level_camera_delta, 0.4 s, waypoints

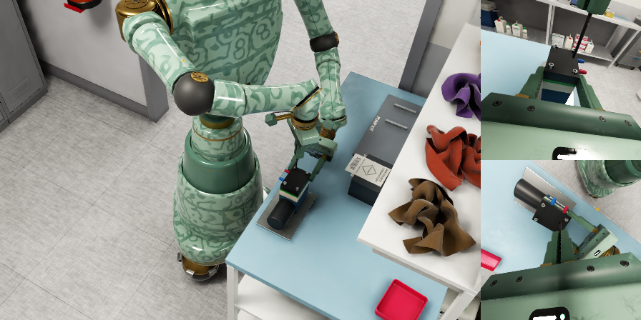R 170 1093 924, 0 100 0, -27 0 96, 3. L 188 1194 935, -49 26 -83, -86 0 51, 56. Base. Camera 1296, 1 77 63, 100 -1 0

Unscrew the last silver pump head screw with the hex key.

R499500512501603501497 L500500500500500500490 B500500500
